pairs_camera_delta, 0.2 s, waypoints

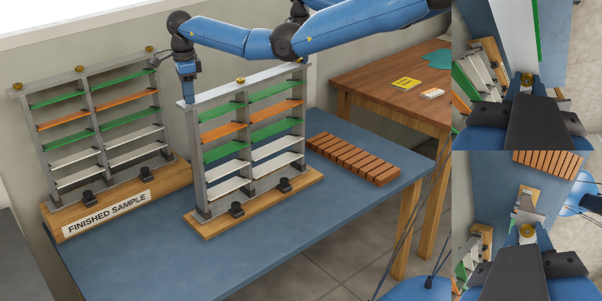R 255 -320 1604, 7 85 53, 87 20 -44, 37. L -112 -162 1397, 7 85 52, 24 49 -84, 26. Base. Camera 1074, -7 -85 -52

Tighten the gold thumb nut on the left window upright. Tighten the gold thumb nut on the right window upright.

R: position x=+0 y=+0 z=+0 rotation rx=-2.1 ry=-21.8 rz=-13.7 grip=-17 | L: position x=+1 y=+0 z=+1 rotation rx=+0.0 ry=+0.3 rz=+0.1 grip=-9 | base forward=+0 left=+0 turn_left=+0.0
